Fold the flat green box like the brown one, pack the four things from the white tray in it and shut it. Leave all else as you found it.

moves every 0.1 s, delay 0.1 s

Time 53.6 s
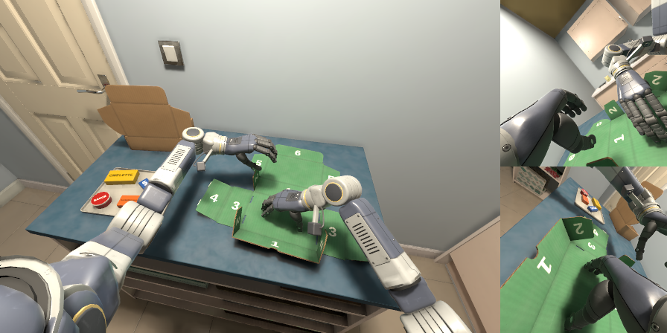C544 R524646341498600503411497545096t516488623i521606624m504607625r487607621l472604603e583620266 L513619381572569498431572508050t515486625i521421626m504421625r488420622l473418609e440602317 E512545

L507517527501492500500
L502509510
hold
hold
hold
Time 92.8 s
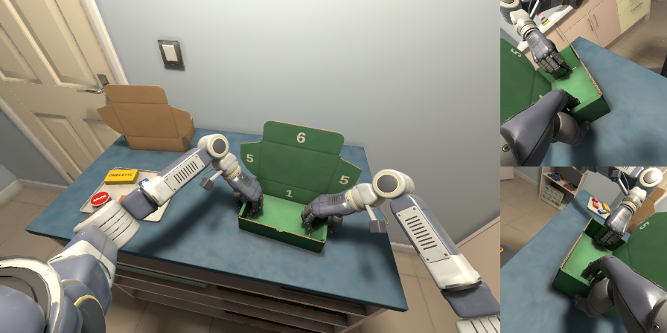C544 R550643331499599489406503533028t516528623i521567624m504575625r488575622l472572609e600610261 L495645349491599493405494531004t516459621i520441625m504439624r488439620l473439609e424603310 E512545

R504505498t499508499m500498500
R505505498t499508499i499494499r500498500
R506505498501500502500i499492499
R506505498502500505500t500507498i499490498m500499500r500498499
R506505498503500510500t500507498i500489498r500497499
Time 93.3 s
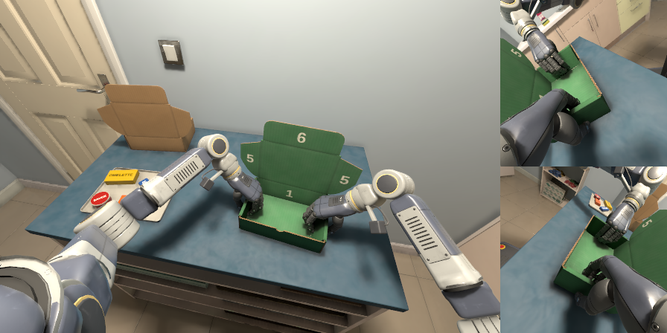C544 R551643330494599491406498533023t515533622i521569625m504573624r488572621l472570609e601611259 L496645349492599493405494531004t515459621i520441625m504439624r488439620l473439609e424603310 E512545

R507505498504500514500t500509498i500487498m500497500l500499500
R506505498504500513500t500509498i500485497
R505505498503500509500t500510497i499483495m500496499r500497500l500498500
Rt500511497i499481494m500495498r500496499l501498500
R502504499500500500500t500511497i499480494r500496499
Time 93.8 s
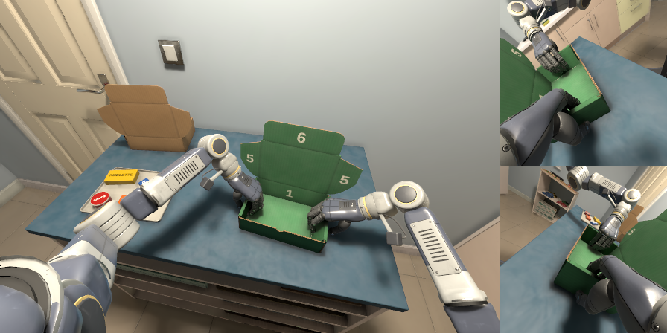C544 R552643330478597497408480532018t515536621i521569625m504571624r488570621l472569609e598616253 L496645349492599493405494531004t516459621i520441625m504439624r488439620l473439609e424603310 E512545

R500505500497501493500t501511497r500496499l501497500
R499506501495501486500t501512497i500482495l500498500e508488513
R498509501494500483500t501513496m500498500r500497500
R498511501494500484500t501515495i500483494m500498500l500498500
R500512500496500489500t502520492i499486496m500497500
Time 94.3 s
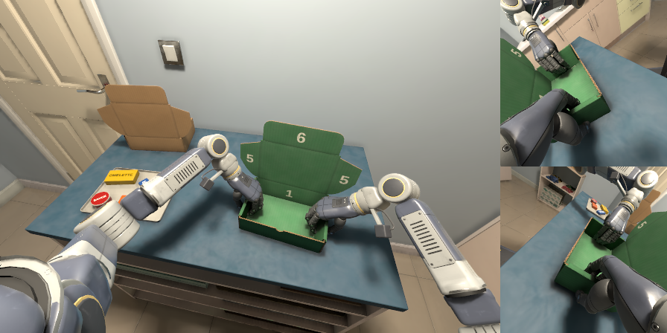C544 R552644331500599489406504534015t516535622i522563624m504567623r488566620l473566609e601611260 L496645349492599493405494531004t515459621i520441625m504439624r488439620l473439609e424603311 E512545

Rt503522491
Rt503523490i499487497r500498500
hold
hold
hold
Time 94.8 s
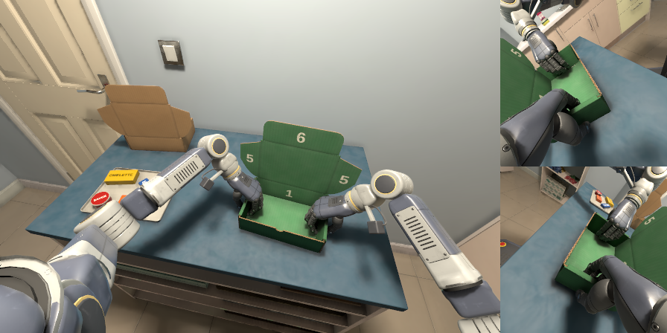C544 R552644331502599489406506534011t516537622i522561624m504565623r488564620l473565609e601610261 L495645349491599493405494531004t515459621i520441625m504439624r488439620l473439609e424603311 E512545

hold
hold
R500510500
Rt502521491m500499500r500498500
hold
R500506500
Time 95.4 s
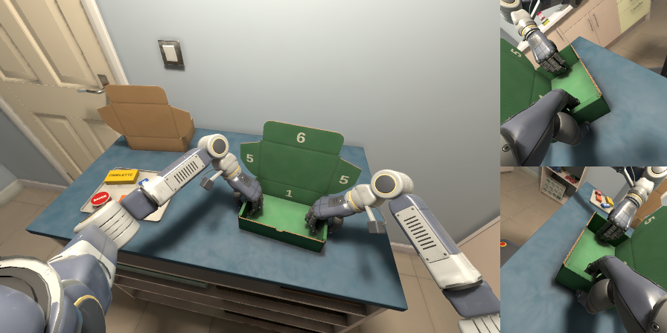C544 R552644331502599489406506534010t516538621i522561623m504564623r488563621l473565609e601610261 L495645349491599493405494531004t515459621i520441625m504439624r488439620l473439609e424603311 E512545

R500502500499499500500
R501502499501499504500
R502503499503500509500t503524490i499486496m500497500r500498500l500498500
R502503499505500513500
R502503499505500515500i499484495m500497499r500497499
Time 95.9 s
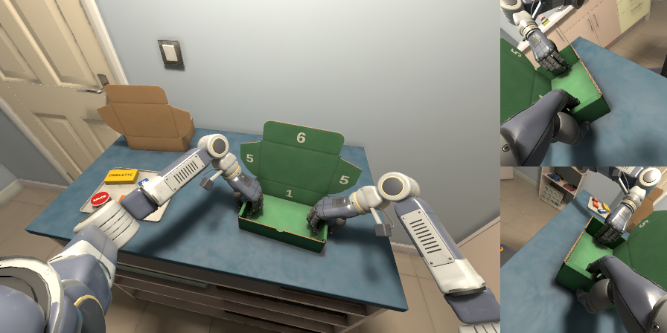C544 R553644330487599494406490533005t516541621i521559624m504562623r488562621l473564609e600613256 L495645349491599493405494531004t516459621i520441625m504439624r488439620l473439609e423603311 E512545

R501503499504500512500t502523490i499485495m500497499r500497499l500498499
R499503500503500508500i499484494
R498503500501500503500
R498503500499500499500l500499500
R496504501497500492500
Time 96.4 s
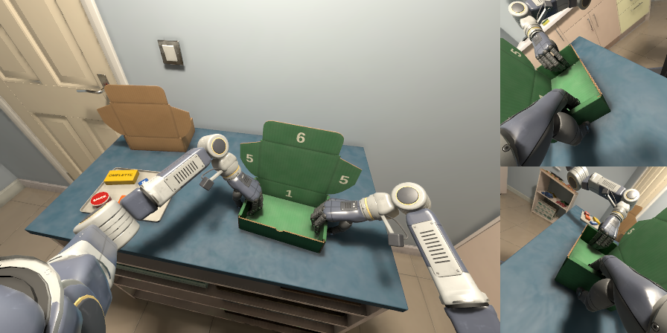C544 R553644330480598496407483533004t516541621i522559625m504561623r487561621l473563609e598616253 L495645349491599493405494531004t516459621i520441625m504439624r488439620l473439609e423603311 E512545

R495505501495500486500i498484493e508488513
R495508501494500484500
R495510501495500485500
R496510501497500491500t502523490i498486495l500499500
R497510500498500496500
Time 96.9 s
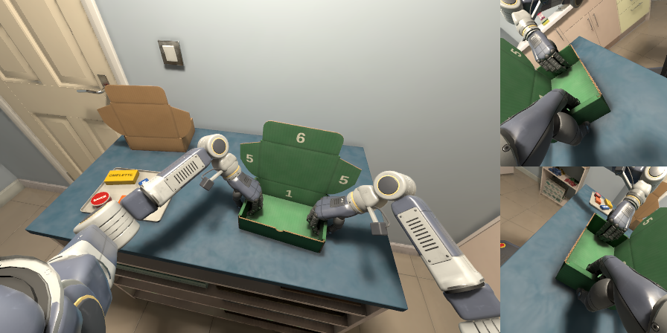C544 R552644331502599489406505534004t516540622i522558624m504560623r488560620l473562609e601610261 L495645350491599493405494531004t515459621i520441625m504439624r488439620l473439609e424603311 E512545

R498510500
hold
L499510500t502483493i500512495l500501500
L501508501499501501500t501494498i500504499m500501500l500501500
L503505503499502500500t500501500i500499500m500499500r500499500l500499500
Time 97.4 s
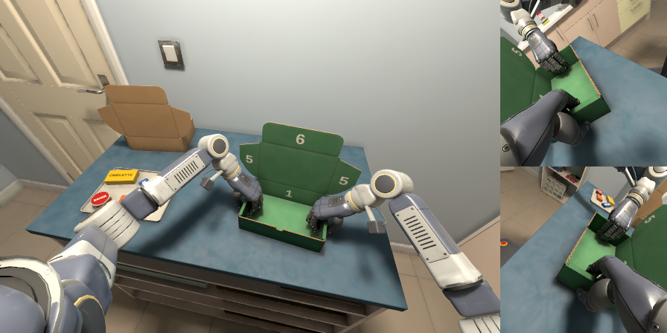C544 R552644331503599489406507534004t516540622i521558624m504560623r487560620l473561609e601610261 L496645350491599492405494531005t516460621i520441625m504439624r488439620l473439609e424603312 E512545

L503501503t500502500i500498500m500497500r500497500l500497500
L503493503500501498500t499502500i500496500m500496500r500496500l500495500
L501477503499501495500t499502499i500495500m500495500r500495500l500495500
L499462501497501492500t499513501i500487500m500488501r500489501l500489500
L498456500496500490500t499521501i500484500m500485501r500488501l500487500
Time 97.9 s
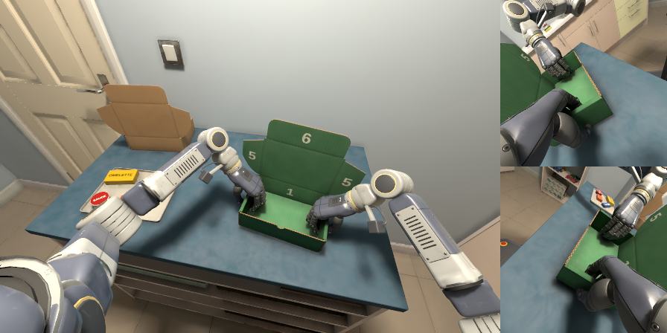C544 R552644330503599489406506534004t516540622i521559624m504560623r487560620l473561609e601610261 L497633350500599489406504533027t515472623i520430625m504429624r488429621l473429609e424601312 E512545

R500510499 L498458500496500489500t499521501m500490501r500490501l500488500e494492503
L499471500497499491500t500510501i501494500r500494500l500492500e494495501
L501485498498497493500t500501501r500497500
L504493494499493495500m500499500
L506496490501490495500
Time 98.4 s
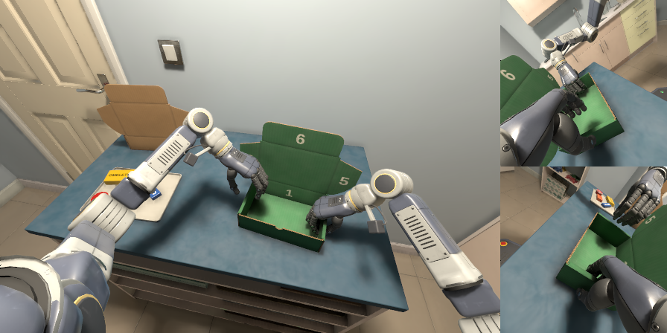C544 R552644330503599489406506534004t516540622i521559624m504560623r487560620l473561609e601610261 L498621348515598487405518526049t515485624i521421625m504421625r488421621l473419609e421600311 E512545

L508498486502487496500
L510498483502484496500
L512498482502482496500
L513498481502481496500
L515499481502481497500
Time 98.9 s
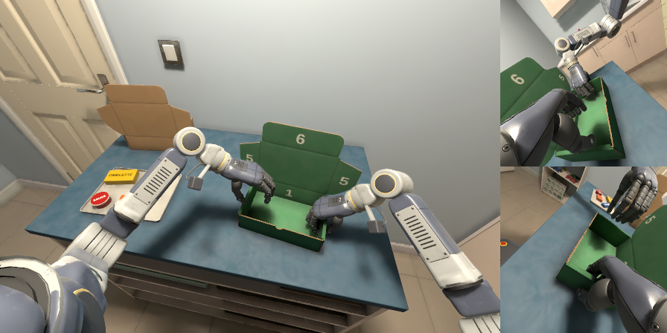C544 R552644330503599489406506534004t516540622i521559624m504560623r487560620l473561609e601610261 L504620340524597496403524499049t515485624i521421625m504421625r488421621l473419609e418612298 E512545

L516499481503482497500e501518475
L517500481503482497500
L518500481502481498500
L520500481501481498500
L522500481501481498500
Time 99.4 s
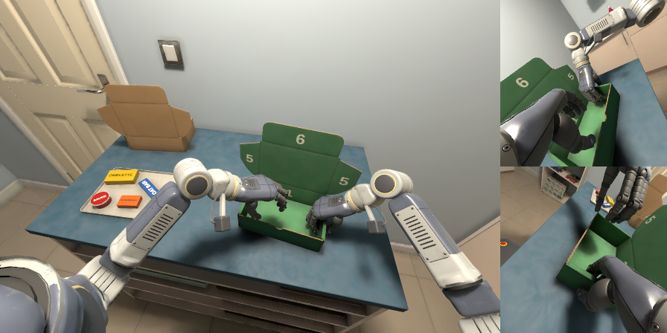C544 R552644330503599489406506534004t516540622i521559624m504560623r487560620l473561609e601610261 L515620329528595511412530464049t515485624i521421625m504421625r488421621l473419609e422622285 E512545

L525501482501481499500
L528502483501481500500
L531503483501481500500
L533505482501481500500
L532506484500482500500
